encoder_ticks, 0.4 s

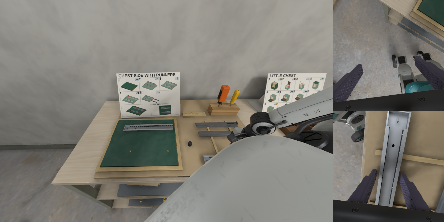R joints 30 121 -88 135 -110 34 -28, 133 -465 823, 0 0 -100, 80 -60 0, 58. L joints 120 58 -84 120 -60 108 -112, 330 240 1146, 0 0 -100, 0 -100 0, 128. Torso joints 385. Base. Head -39 41. Camera 136 -53 1362, 59 -47 -66, -63 -78 0
2390,3430,1043,3583,798,2431,1726,58,3410,2708,1094,3409,1371,3280,770,128,385,0,0,2048,1607,2517

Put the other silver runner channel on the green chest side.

2392,3431,1043,3584,797,2432,1730,18,3410,2708,1094,3409,1371,3280,770,128,385,0,0,2048,1607,2517
